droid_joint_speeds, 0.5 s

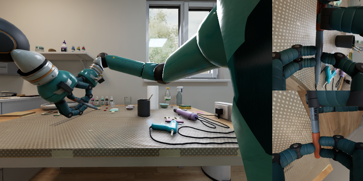R joints 93 64 -43 84 -69 83 108, 579 -140 151, -4 59 -80, -38 74 56, 5, tips 0 -12 128, 12 9 130, -12 10 130. L joints 89 26 -46 107 -135 69 10, 519 -173 135, 40 -69 -60, 6 -64 77, 5, tips 0 13 128, 12 -10 130, -12 -10 130. Torso joints 350. Camera 154 -64 193, 70 -71 -1, -71 -70 0

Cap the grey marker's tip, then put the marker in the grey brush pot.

[0.08, -0.09, -0.03, -0.16, -0.03, 0.04, -0.05, 1.00, 0.000, 0.000, 0.000, 0.000, 0.000, 0.000, 0.000, 0.000, 0.000, 0.00, 0.00, 0.00, 0.00, 0.00, 0.00, 0.00, 1.00, 0.000, 0.000, 0.000, 0.000, 0.000, 0.000, 0.000, 0.000, 0.000, 0.000]
